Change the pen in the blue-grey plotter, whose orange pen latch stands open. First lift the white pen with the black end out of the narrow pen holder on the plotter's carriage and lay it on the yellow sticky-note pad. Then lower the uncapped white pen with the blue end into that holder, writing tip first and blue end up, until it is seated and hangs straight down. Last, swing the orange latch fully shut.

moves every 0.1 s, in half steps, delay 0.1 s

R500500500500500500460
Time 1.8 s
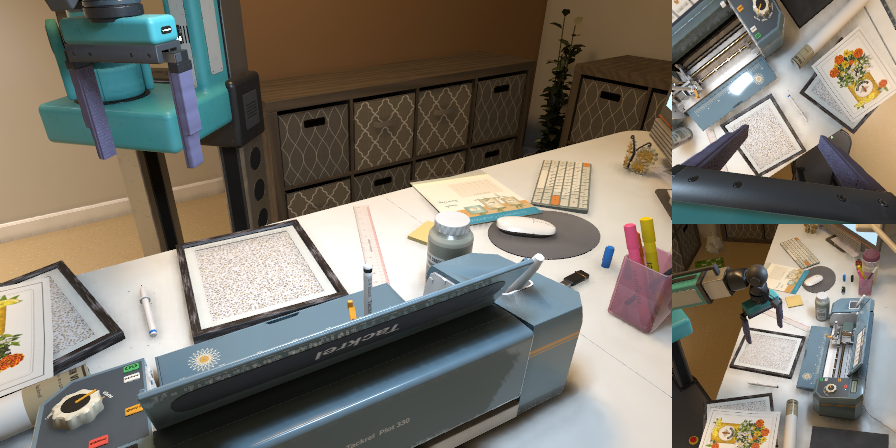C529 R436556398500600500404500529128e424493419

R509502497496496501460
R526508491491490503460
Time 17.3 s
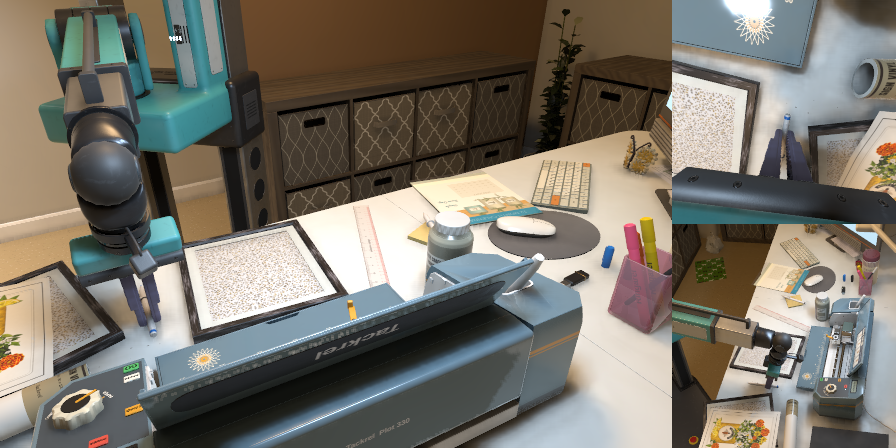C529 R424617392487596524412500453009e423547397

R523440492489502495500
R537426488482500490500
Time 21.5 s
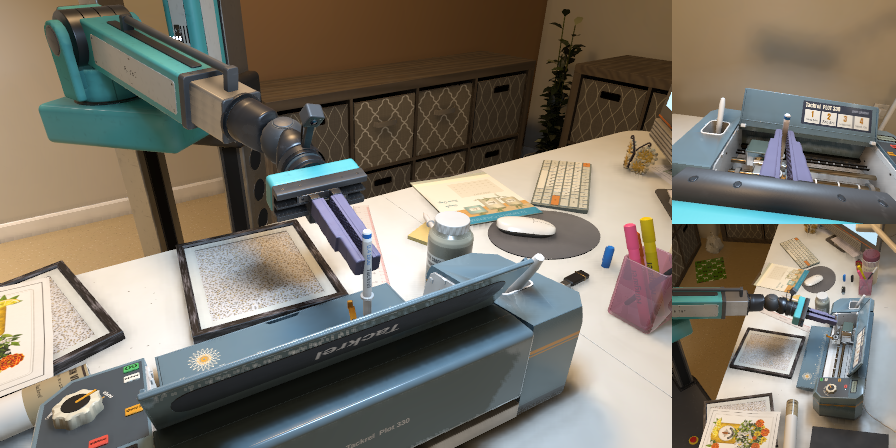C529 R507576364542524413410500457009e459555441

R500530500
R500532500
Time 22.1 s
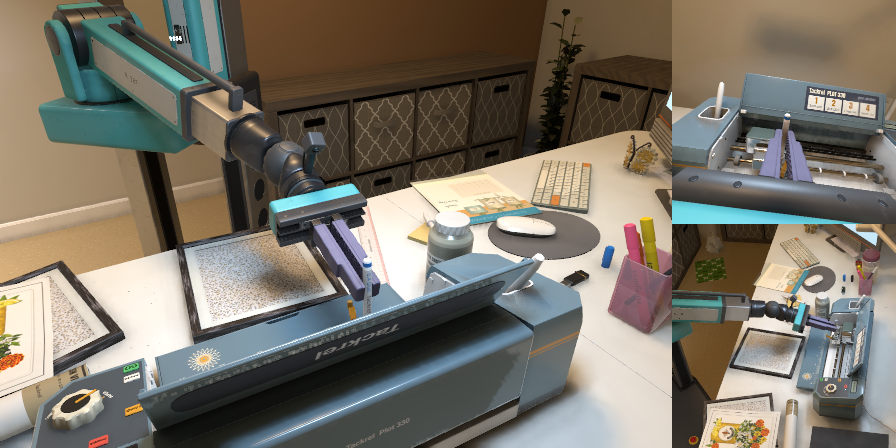C529 R507587364542524412410500457009e459563441

hold
hold
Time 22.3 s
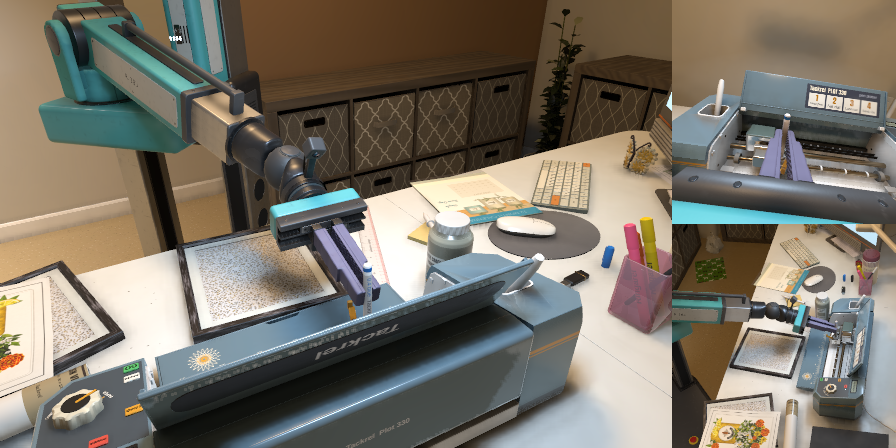C529 R507588364542524412410500457017e459564441

hold
hold
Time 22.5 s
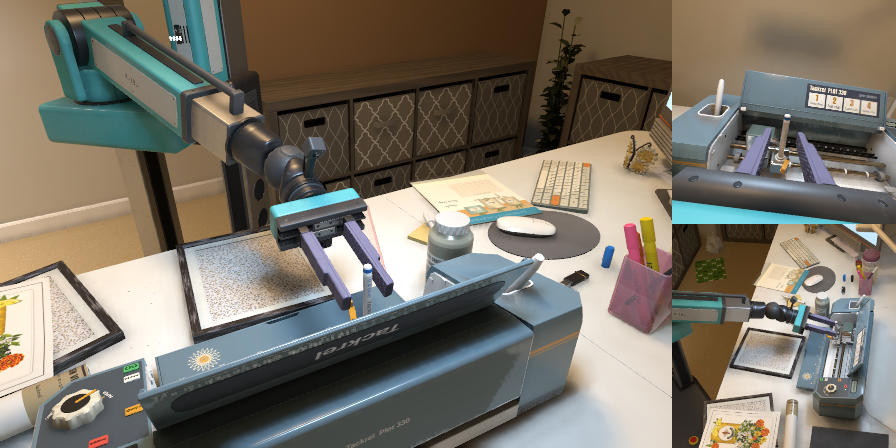C529 R507588364542524412410500457046e459564441

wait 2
R498500506502504501535
R498500512504510501500
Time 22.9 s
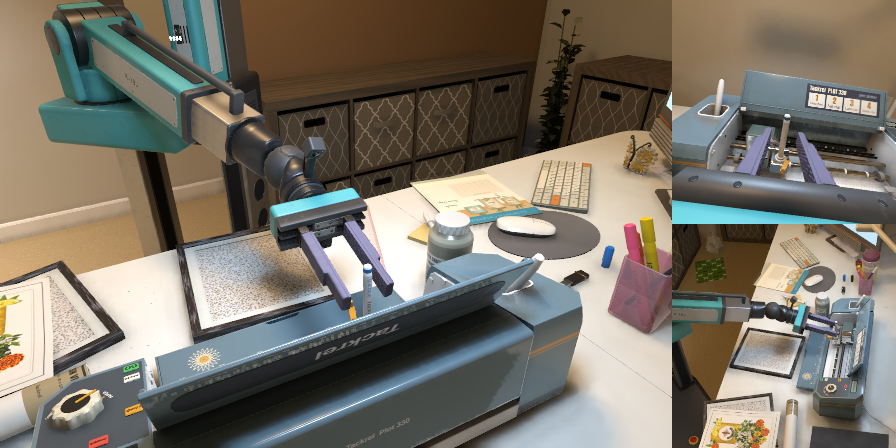C529 R507588364542524412410500457046e459564441

R501502517506520502500
R504506516508528502500
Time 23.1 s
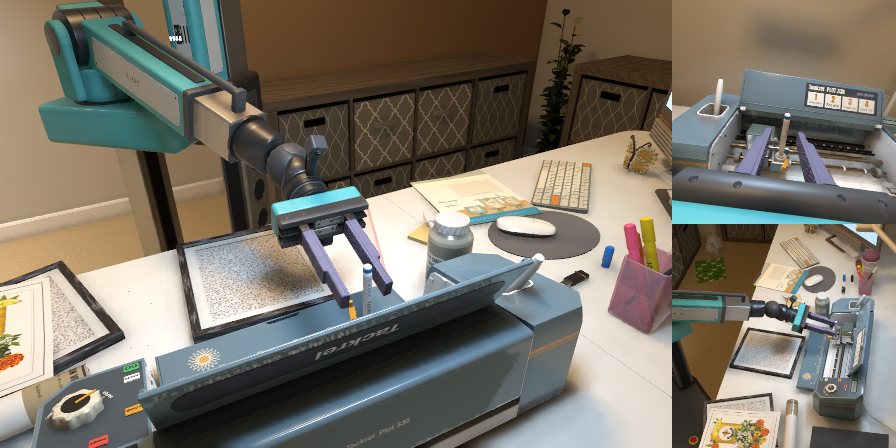C529 R507588365539525412409500460046e461563443

R507510512508532502500
R509510511510536503500
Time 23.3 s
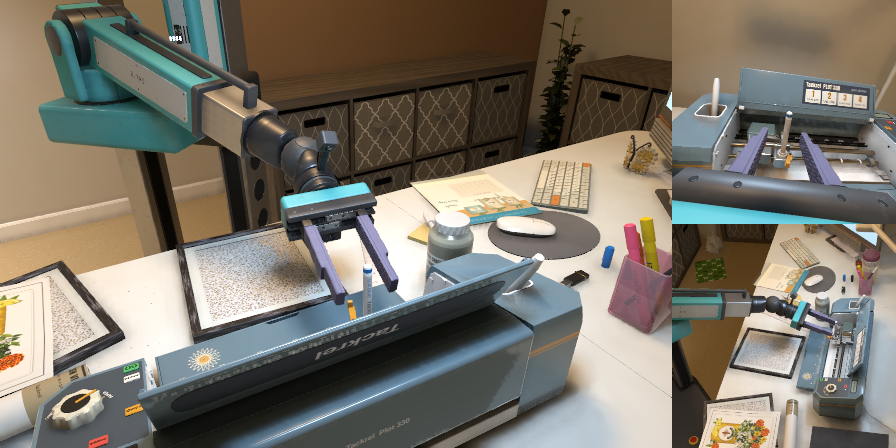C529 R507588367530528409405501469069e467562445

R511512514510538503500
R510512516510536501500
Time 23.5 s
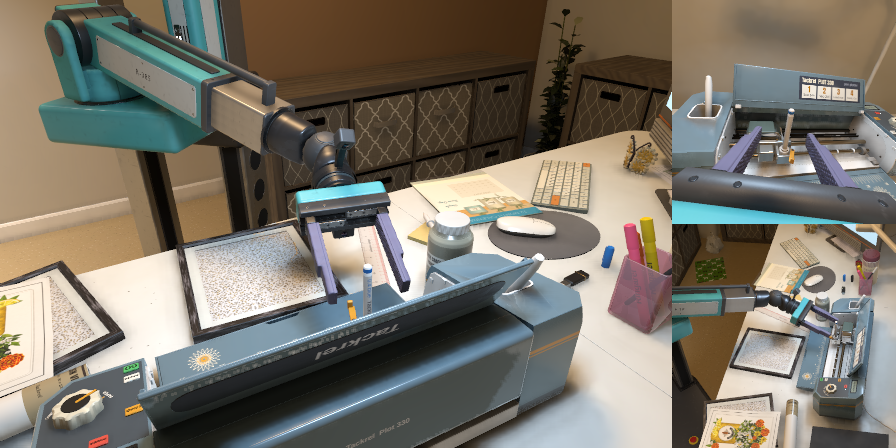C529 R508589368518531407402500481081e475562447

R507514511508530500500
R505518506506522500500
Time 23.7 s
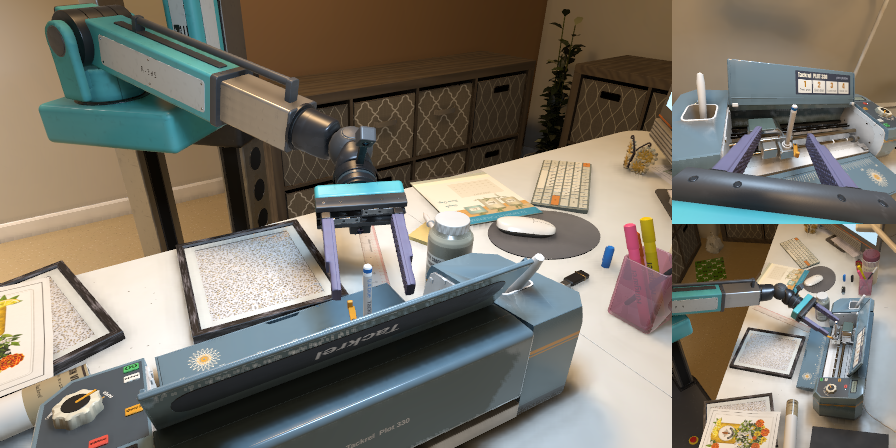C529 R509591370506534406400500494081e485561448

R502524499504512501500
R501528496502506501500
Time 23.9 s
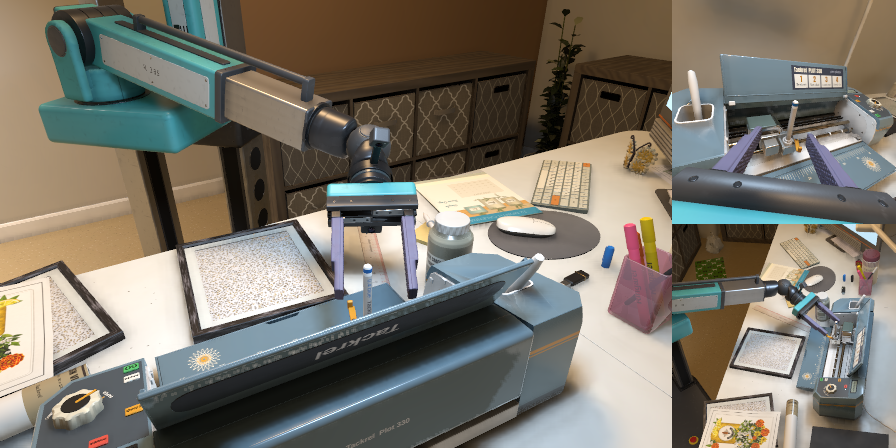C529 R510592371497537407400500503081e491561448

R500524494
R499518496
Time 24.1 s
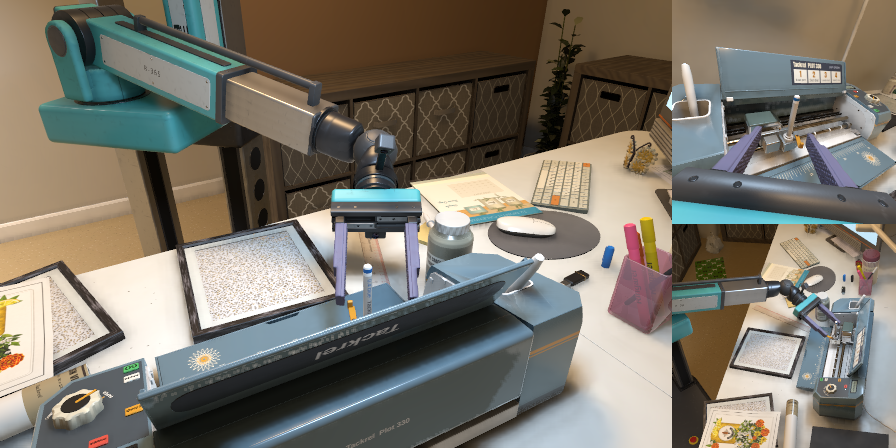C529 R510595370495537407400500505081e492564447

R499510496
hold
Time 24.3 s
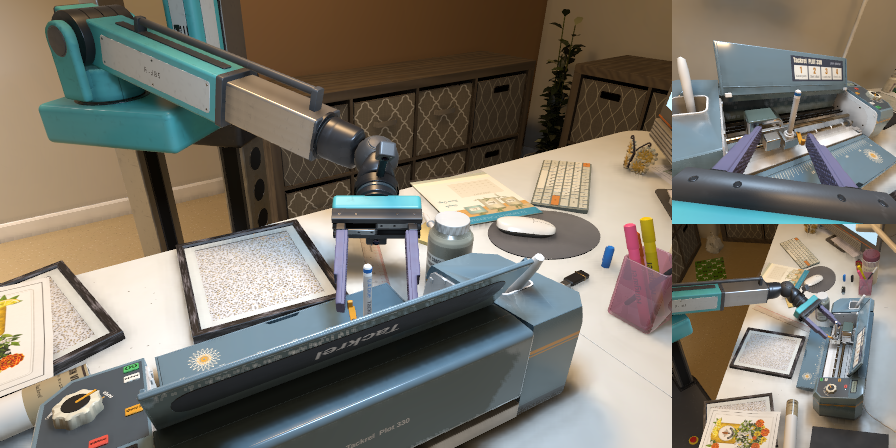C529 R510597370495537407400500506081e493565447

R500500500
hold
